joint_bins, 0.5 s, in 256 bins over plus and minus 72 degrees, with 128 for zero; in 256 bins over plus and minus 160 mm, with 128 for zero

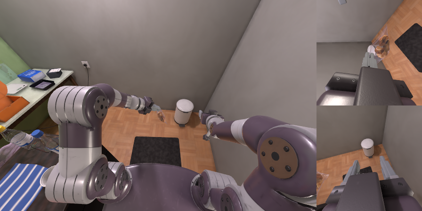R joints 8 -19 29 139 1 -24 -3, 419 -244 1013, 81 -13 -57, -13 -99 3, 62. L joints 2 -5 39 106 -101 -46 -34, 446 47 1001, 37 -69 -62, -33 53 -78, 2. Torso joints 631. Base. Head 5 48. Camera 19 7 1505, 67 6 -74, 9 -100 0

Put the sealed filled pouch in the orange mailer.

128 128 128 128 128 128 128 168 128 128 128 128 128 128 128 11 128 136 128 128 128 128
